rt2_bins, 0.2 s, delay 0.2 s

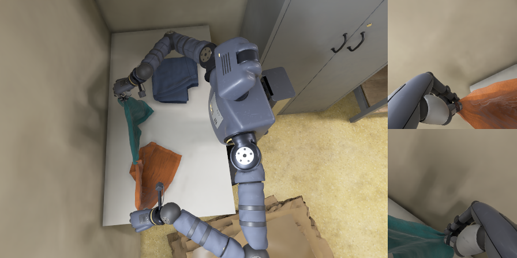R 525 -231 1057, 24 4 -97, 97 -7 24, 0, tips 16 38 124, 22 52 126, 5 51 126, -13 47 122, -27 49 109. L 530 324 1047, 24 -5 -97, -97 -1 -24, 0, tips 23 -44 123, 23 -56 127, 6 -43 121, -12 -47 122, -28 -49 109. Base. Camera 280 345 2025, -6 -33 -94, -97 23 -2

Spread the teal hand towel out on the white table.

0 128 128 128 128 128 128 255 128 128 128 128 128 128 128 128 128 128 128 128 128 128 128 128 128 128 128 128 128 255 128 128 128 128 128 128 128 128 128 128 128 128 128 128 128 113 128 128
